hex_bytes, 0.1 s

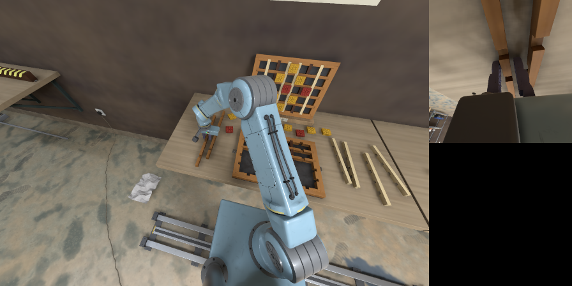R -52 639 507, 0 100 1, 97 0 -25, 21. Base. Camera 657, 0 81 59, 100 0 0

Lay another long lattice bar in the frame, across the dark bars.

800800800800800800FFC800800800
